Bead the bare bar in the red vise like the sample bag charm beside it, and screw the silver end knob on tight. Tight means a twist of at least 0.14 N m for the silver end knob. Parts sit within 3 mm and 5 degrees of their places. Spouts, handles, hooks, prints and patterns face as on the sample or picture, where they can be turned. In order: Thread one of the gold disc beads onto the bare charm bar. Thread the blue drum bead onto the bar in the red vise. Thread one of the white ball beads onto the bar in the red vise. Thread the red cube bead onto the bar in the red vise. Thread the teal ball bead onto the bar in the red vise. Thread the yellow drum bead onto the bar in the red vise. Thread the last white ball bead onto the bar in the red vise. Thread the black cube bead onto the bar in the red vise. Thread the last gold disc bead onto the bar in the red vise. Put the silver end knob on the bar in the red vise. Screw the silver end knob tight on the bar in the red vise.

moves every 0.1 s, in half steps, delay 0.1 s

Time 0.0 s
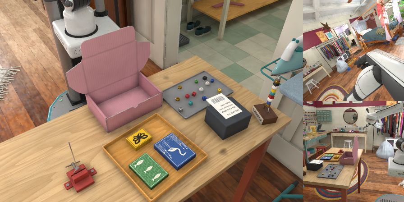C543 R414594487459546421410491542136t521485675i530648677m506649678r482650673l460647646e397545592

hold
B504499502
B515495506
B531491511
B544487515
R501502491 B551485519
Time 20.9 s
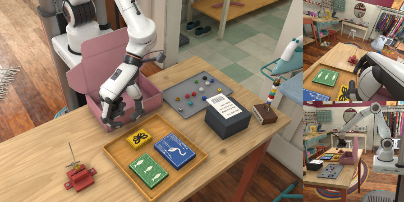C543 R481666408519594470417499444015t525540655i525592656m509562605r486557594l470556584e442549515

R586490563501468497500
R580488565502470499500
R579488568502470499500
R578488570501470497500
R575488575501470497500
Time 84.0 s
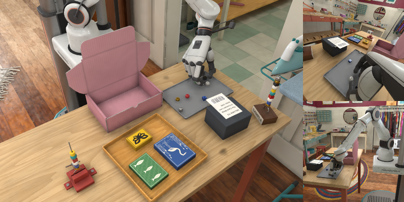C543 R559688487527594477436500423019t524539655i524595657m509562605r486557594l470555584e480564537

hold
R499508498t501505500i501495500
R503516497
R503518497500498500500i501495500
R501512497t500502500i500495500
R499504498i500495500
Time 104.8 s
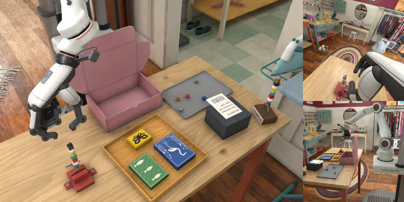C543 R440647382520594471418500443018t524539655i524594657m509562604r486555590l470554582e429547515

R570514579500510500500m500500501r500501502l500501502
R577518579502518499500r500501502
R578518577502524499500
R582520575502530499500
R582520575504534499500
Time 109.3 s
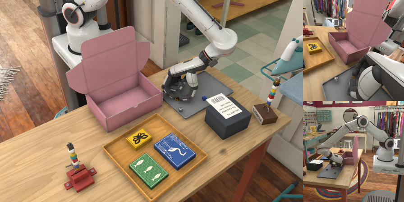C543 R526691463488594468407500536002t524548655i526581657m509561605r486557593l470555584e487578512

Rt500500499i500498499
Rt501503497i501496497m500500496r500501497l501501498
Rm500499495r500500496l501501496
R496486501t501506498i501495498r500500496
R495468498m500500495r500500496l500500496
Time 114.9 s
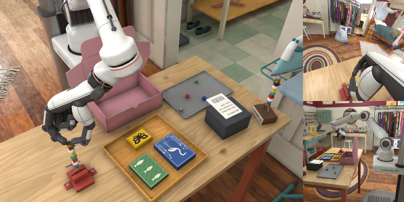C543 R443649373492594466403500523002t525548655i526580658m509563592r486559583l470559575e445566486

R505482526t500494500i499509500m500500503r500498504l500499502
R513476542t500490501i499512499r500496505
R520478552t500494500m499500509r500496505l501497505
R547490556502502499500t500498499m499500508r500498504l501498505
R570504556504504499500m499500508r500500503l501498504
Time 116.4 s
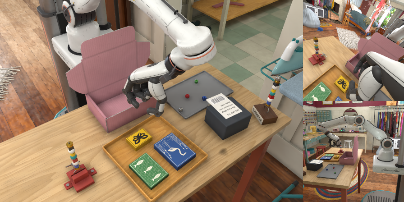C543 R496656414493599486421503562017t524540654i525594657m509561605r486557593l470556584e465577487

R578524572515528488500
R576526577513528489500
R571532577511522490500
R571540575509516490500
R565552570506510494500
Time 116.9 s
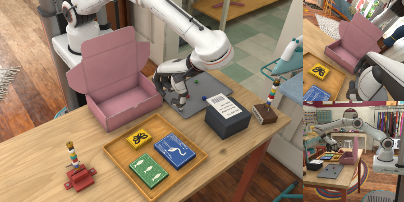C543 R516664434498600498438500579017t524540654i525594657m509561605r486557593l470556584e473583487

R556566563
R542578547
R528578531
R512562515
R502542506
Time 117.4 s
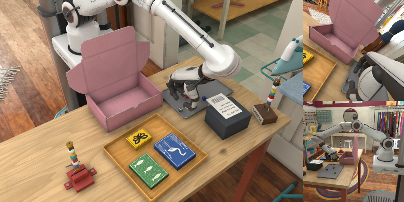C543 R529683447498600500441499581017t524540654i525594657m509561605r486557593l470556584e480588490

R498520501
hold
hold
hold
hold
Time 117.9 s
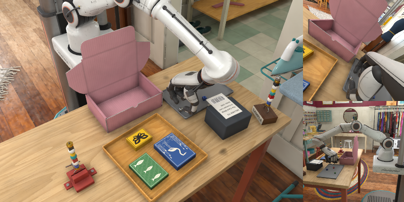C543 R529687448500600500441500581017t524540654i525594657m509561605r486557593l470556584e481589489

hold
R497498499
R496498499
hold
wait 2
R498508501t500505500i500495500
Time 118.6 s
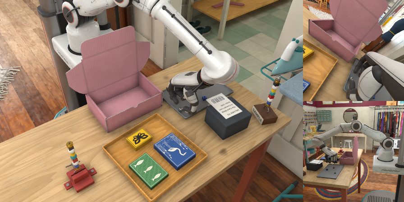C543 R529687447500600500441500581017t524540654i525594657m509561605r486557593l470556584e480589489

R499518503500502500500
R499520503i500495500
R498514501t500502500i500494499
R498506501i501494499
Rt500502500i501494500
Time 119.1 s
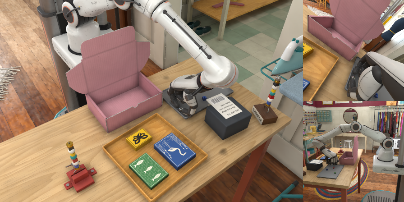C543 R529691448500600500442500581008t524545654i525588657m509561605r486557593l470556584e481591489

Rt500503500i500495500
Rt500503500i500495500
Rt500504500i500495500
Rt501500500i500499500
Rt501501499i501498498m500501499
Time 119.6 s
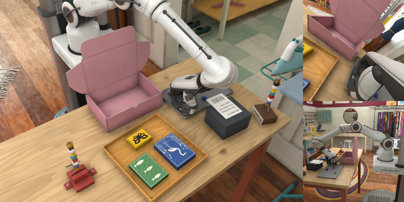C543 R529691448500600500442500581002t524548655i525582658m509561605r486557593l470556584e481591489

Rt501502498i501497497m500500496r500500496l501500496
Rm500500495
R497496499t500504499i500497499m500500495r500500496
R497484499m500500495r500500496l500501496
R495470498m500500496r500500496
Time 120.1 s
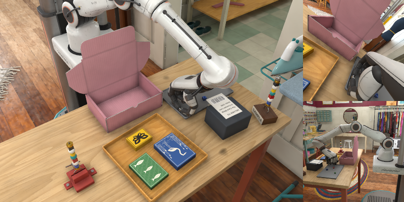C543 R529691447500600500442500581002t525548654i526581656m509562600r486557589l470556580e481591489

R487446492i500497499m500500496r499501496l500501497
R478426485m500501496r499501497l500501497
R462416471500498500500t500503499r499502498
R447422459500496500500m500501498r500502498l500501498
R435430449501492502500i500497500
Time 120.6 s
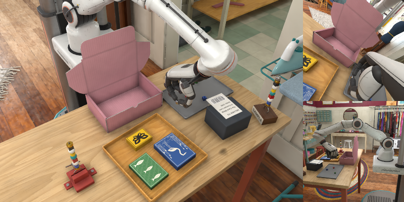C543 R523674442501600499440501580001t524549654i526580656m509563593r486558584l469558575e477584489

R430440444501486502500
R426450441501480502500
R421454437501474502500t501504498i501496498
R420462435499472504500
R419468433499472504500
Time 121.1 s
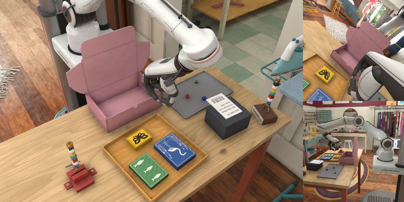C543 R504659426502600501427501568000t524549654i526579657m509563593r486559583l469558575e468578487

R420470435499472503500
R418470435499472503500
R415468434499472503500
R417470434499472503500
R419470433499472503500
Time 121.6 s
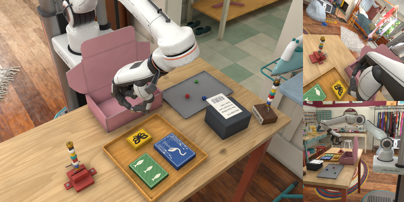C543 R483651408501600501412500547000t525549654i526579657m509563593r486559583l469558575e460576484

R419472433497472503500
R417474434496474501500
R417476434498480501500
R417480432498486501500
R419486431498490501500
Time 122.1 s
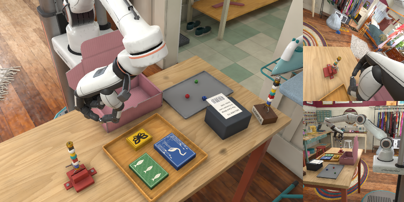C543 R461644390501600501404501526000t525549654i526579657m509563593r486559583l469558575e452575480

R422492436
R429498442
R450504460
R470506475
R487502488
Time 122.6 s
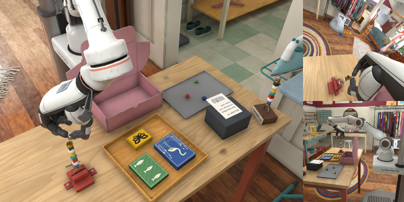C543 R444644375501600501403501523000t525549654i526579657m509563593r486559583l469558575e446583471

hold
R499498503
hold
R501498502498500501500
hold
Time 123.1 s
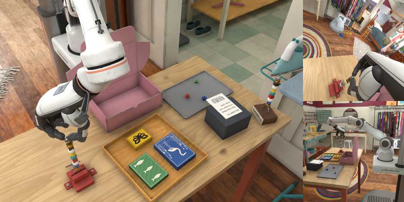C543 R443644374501600500403500523000t525549654i526579657m509563593r486559583l469558575e445584470

hold
hold
hold
R499498504
hold
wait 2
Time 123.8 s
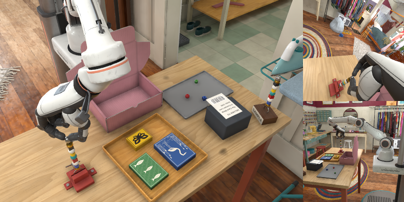C543 R443644374500600500403500523000t525549654i526579657m509563593r486559583l469558575e445584470

hold
R501500504
R501502504
R501504504
R499504503
R499506503
hold
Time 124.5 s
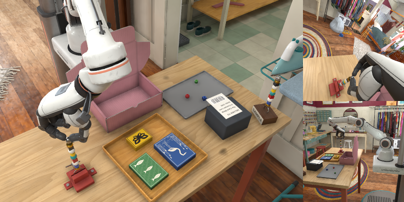C543 R443645375500600500403500523001t525549654i526579657m509563593r486559583l469558575e445583470

hold
R501498502
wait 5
Rt500502499i500498499
R499496503t500501500i500499500
Rt500499500i500501500
Rt500498500i500502500
R500502500t500497500i500503500
R500506500501500502500t500495500i499507500m500500503r500499502l500499502
R500506500i499507500m500499507r500499506l501498505
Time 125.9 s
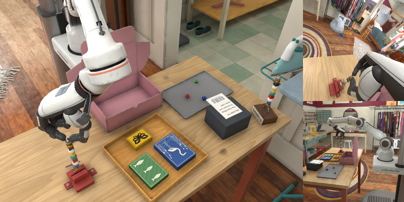C543 R443646374500600500403500523003t524548654i526581657m509563593r486559583l469558575e445583470

Rt500498500m500500508r500499506l501498505
Rm500500503r500499506l500500504
Rm500500503r500499504l500500504
R499498503t500505501i500497500m500499505r500499505l501499505
Rt500506501i500495500r500500503
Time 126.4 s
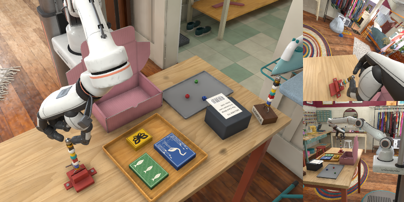C543 R443647374500600500403499523010t524545654i525588657m509562600r486557591l469556581e446585470

Rt500505500i500495500
Rt500499500i501494500
Ri501494499
Ri501494500
Rt500502499i500498499l500500499
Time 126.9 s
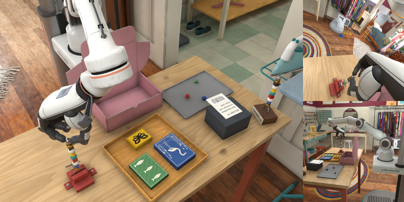C543 R443647374499600500403499523003t524548655i526582657m509561605r486557594l470555585e446584470

Rt501506498i501496497m500501497r500501497l500501497
Rt501509496i501493495m500500495r500500496l501500496
Ri501492495r500500496l501501496
Rt501508497i502491496m500500495r500500496l501501496
Rm500500496r500500496l501501496
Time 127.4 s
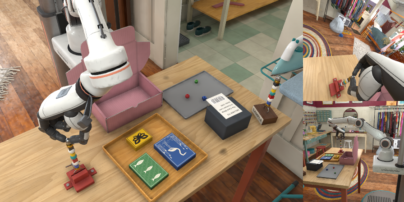C543 R443647374500600500403500523000t524550654i526581656m509561600r486557590l470556580e446584470

Rt501504499i501494498m500500496r499500496l500501497
Rt500502499i500496498m500500496r499501496l500501497
Rm500501498r499502498l500501499
hold
Rm500500502r500501501l500499502
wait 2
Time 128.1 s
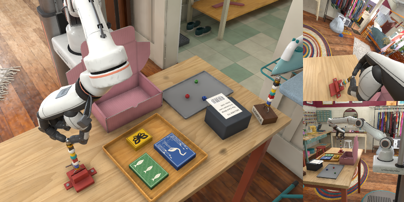C543 R443647374500600500403500523001t524549654i526580657m509562595r486559585l469557577e446584470

Rm500500502r500500501
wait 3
Rt501504498m500500502r500500502l500500501
Rt500496500i500504500m500500503r500500503l500500503
Rt498495500i501505500m500500504r500500504l500500503
Rt494496500i506503500m500501504r500500504l501500503
Rt489501500i510499500m500501504l501500503
Rt488505500i512495500r500500503
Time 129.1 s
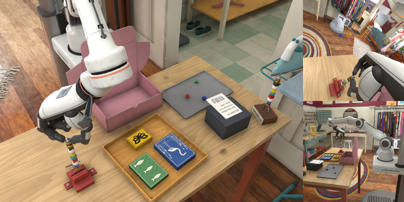C543 R443647374500600500403500523007t522546654i528585657m509562602r486558590l469557581e446584470

Rt491507500i507494500m500500503l500500502
Rt499508500i501492499r500500502
Rt506510498i495490497m500500502l500500502
Rt509511497i493489495r500500502
Rt508506498i494492496
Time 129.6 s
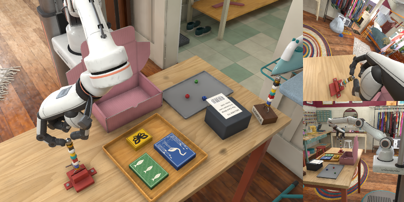C543 R443647374500600500403499523000t513555654i537576656m509562606r486558594l469556584e446584470

Rt509506498m500500501
Rt509506497i495492495
Rt509507496
Rt509507495i495492494
Rt510508495m500500501r500500501
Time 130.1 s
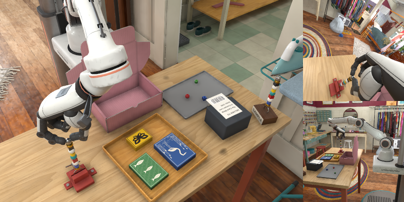C543 R443647374500600500403500523000t516552655i533578658m509562607r486558595l469557586e446584470

Rt510509495i496492494l500500501
Rt509509495i497491495
hold
Rt504498500i499501500
Rt502495500i499504500
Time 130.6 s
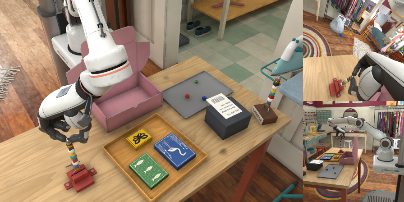C543 R443647375500600500403500523000t523551654i526580657m509562608r486558596l469556586e446584470

Rt501494500i499505500
Rt496496500i503503499
Rt490500500i508500500
Rt486505500i512496500
Rt488506500i511494500
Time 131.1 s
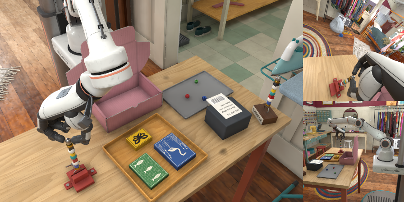C543 R443647374500600500403499523007t521545654i529585657m509563608r486558596l469556586e446585470

Rt495507499i505493499
Rt504509498i498491497
Rt508511497i493489496
Rt509508498
hold
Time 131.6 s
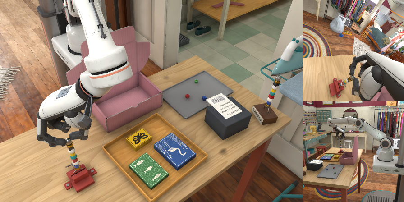C543 R443647374500600500403499523000t513555654i537576656m509563608r486558596l469556586e446584470

Rt509506497i495493495
Rt510506496
Rt510507496i494493494
Rt510508495i495492494
Rt510508495i495492494
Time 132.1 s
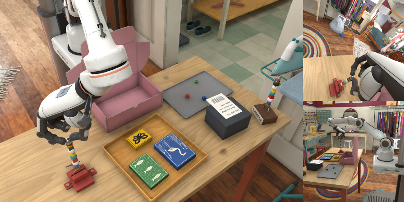C543 R443647374500600500403500523000t517552655i533579658m509563608r486558596l469556586e446584470

Rt509509495
Rt508509495i499491495
Rt504499500i499501500
Rt503496500i499503500
Rt502494500i499505500
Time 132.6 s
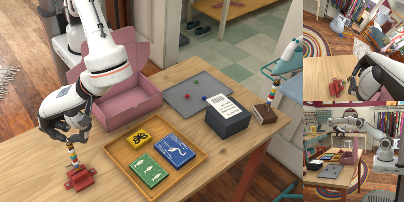C543 R443647375500600500403500523000t523550654i526580657m509563608r486558596l469556586e446584470

Rt499495500i501504500
Rt493498500i506501500
Rt488503500i511497500
Rt486506500i512494500
Rt491507499i507494499
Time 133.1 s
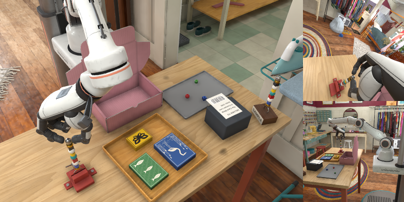C543 R443647374500600500403499523006t519546654i532584657m509563608r486558596l469556586e446584470

Rt500509499i500492498
Rt507511497i495490496
Rt509511497i493489495
Rt508506498i495493496
Rt509506498i495493496
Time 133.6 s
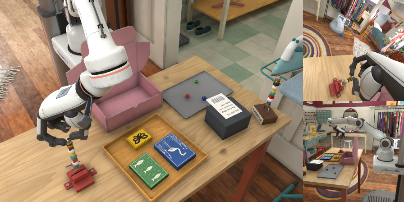C543 R443647374500600500403499523000t513555654i537576656m509563608r486558596l469556586e446584470

Ri495493495
Rt510506496i495493495
Rt510507495i494492494
Rt511508495i495492495
Rt510509495i496492495
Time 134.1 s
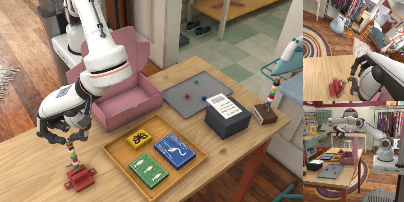C543 R443647374500600500403500523000t517552655i532579657m509563608r486558596l469556586e446584470

Rt509510495i498491495
hold
Rt503498499i499502499
Rt502495500i499505500
Rt501494500
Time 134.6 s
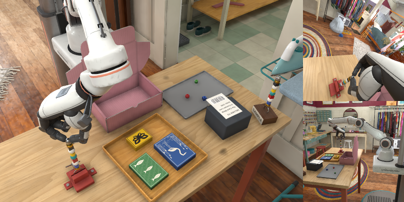C543 R443647375500600500403500523000t524550654i526580657m509562608r486558596l469556586e446584470

Rt495496500i504503500
Rt489501500i509499500
Rt486505500i512495500
Rt489507500i509494500
Rt497508499i504493499
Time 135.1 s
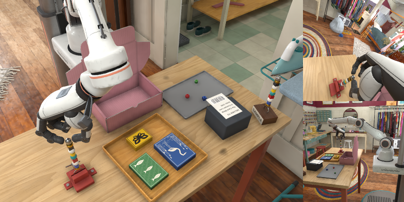C543 R443647374500600500403499523004t515547654i534583657m509562608r486558596l469556586e446584470

Rt504510498i497491497
Rt509511497i494489496
Rt509506498
Ri495493496
Rt509505497i494493495
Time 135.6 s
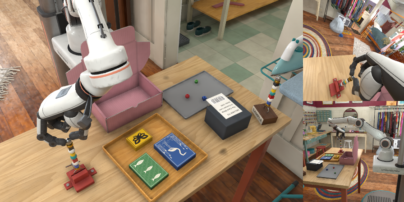C543 R443647374500600500403499523000t513555654i537575657m509562608r486558596l469556586e446584470

Rt510506497i494493495
Rt510507496i494493495
Rt510508495
Rt510508494i496492494
Rt509509495
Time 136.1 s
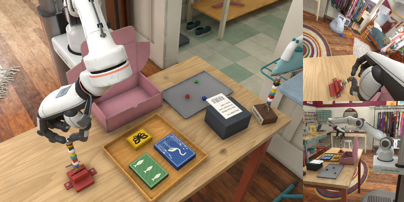C543 R443647374500600500403500523000t518551655i530579658m509562608r486558596l469556586e446584470

Rt508510495
Rt503499500i498501500
Rt503496500i499504500
Rt502494500i499505500
Rt498495500i502504500
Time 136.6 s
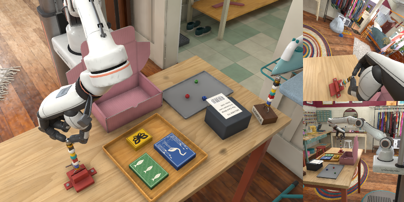C543 R443647374500600500403500523001t524549654i526582657m509563608r486558596l469556586e446584470

Rt492499500i507501500
Rt487504500i511496500
Rt487507500i511494500
Rt493507499i506493499
Rt501509499i499492498
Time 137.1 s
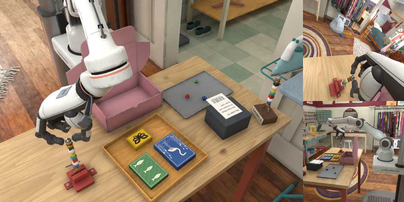C543 R443647374500600500403499523002t513549654i537582657m509562608r486558596l469556586e446584470

Rt507510497i494489496
Rt508510497i493490495
Rt509506498i495492496
Ri495493495
Rt510505497i495493495
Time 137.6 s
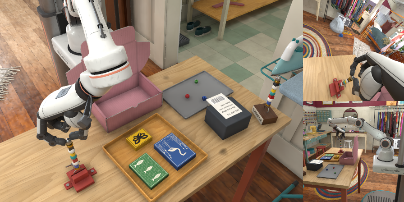C543 R443647374500600500403499523000t513555654i536576657m509562608r486558596l469556586e446584470

Rt510506496
Rt511507495i495492494
Rt510508495i495491494
Rt510509495
Ri498491495
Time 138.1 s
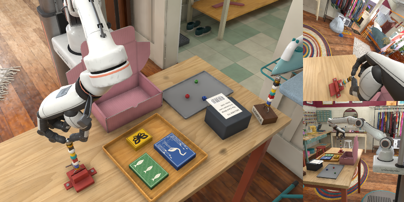C543 R443647375500600500403500523000t520551654i529580657m509562608r486558596l469556586e446584470

Rt508510495
Rt503497500i499503500
Rt502494500i499505500
Rt500494500i500505500
Rt494497500i505502500
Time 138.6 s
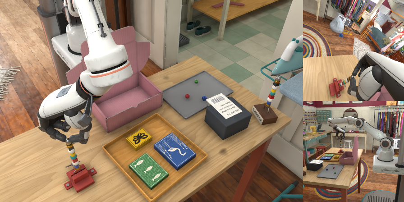C543 R443647374500600500403500523002t525549654i526582657m509563608r486558596l469556586e446584470

Rt488502500i510498500
Rt486506500i512495500
Rt491507500i509494500
Rt499508499i502493499
Rt506510498i496490497
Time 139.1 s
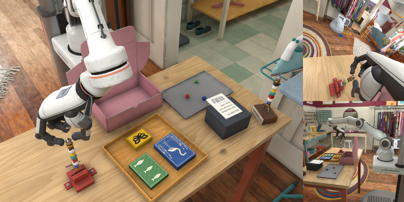C543 R443647374500600500403500523000t511550654i538580657m509563608r486558596l469556586e446584470

Rt508511497i493489495
Rt508506498i494492496
Rt509506497
Ri495493495
Rt510507496
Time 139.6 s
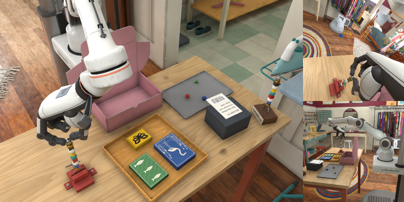C543 R443647374500600500403500523000t513554655i535577658m509563608r486558596l469556586e446584470

Rt510507495i495492494
Rt511508495i495492494
Rt510509495i495491494
Rt509510495i498491495
hold
